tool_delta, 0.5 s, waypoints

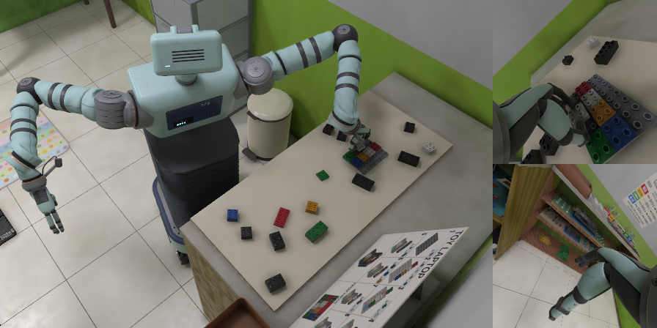R -576 1068 603, 0 100 0, 41 0 -91, 81, tips 13 -10 103, 18 89 104, 3 90 105. L 381 1043 859, 5 99 -14, -76 -5 -65, 17, tips 14 -19 91, 14 -58 92, 6 -37 57. Base. Camera 1892, 0 80 60, 100 0 0

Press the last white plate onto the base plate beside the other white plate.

R500500500500500500500 L500500505500501500485t500498499i500504499m500500500 B500500500
